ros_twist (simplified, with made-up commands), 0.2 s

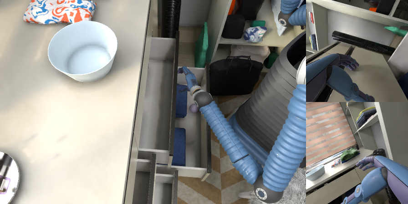R 533 -34 1103, -1 93 -36, 100 4 9, 116, tips 15 -27 139, 23 111 142, 6 111 142, -11 111 137. L 543 343 531, 67 11 -74, -64 60 -49, 96, tips 15 14 142, 23 -97 142, 7 -97 142, -5 -95 136. Camera 49 951 1743, 37 -29 -88, -66 -76 -2

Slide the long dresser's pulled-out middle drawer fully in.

right_twist: {linear: {x: -0.004, y: -0.002, z: 0.001}, angular: {x: 0.00, y: 0.00, z: 0.00}}
right_gripper: {position: 0.116}
right_thumb: {thumb_x: 0.000, thumb_y: 0.000, thumb_z: 0.000}
right_index: {index_x: 0.000, index_y: 0.000, index_z: 0.000}
right_middle: {middle_x: 0.000, middle_y: 0.000, middle_z: 0.000}
right_ring: {ring_x: 0.000, ring_y: 0.000, ring_z: 0.000}
left_twist: {linear: {x: 0.116, y: 0.114, z: 0.003}, angular: {x: 0.00, y: 0.00, z: 0.00}}
left_gripper: {position: 0.096}
left_thumb: {thumb_x: 0.000, thumb_y: 0.000, thumb_z: 0.000}
left_index: {index_x: 0.000, index_y: 0.000, index_z: 0.000}
left_middle: {middle_x: 0.000, middle_y: 0.000, middle_z: 0.000}
left_ring: {ring_x: -0.011, ring_y: -0.006, ring_z: 0.003}
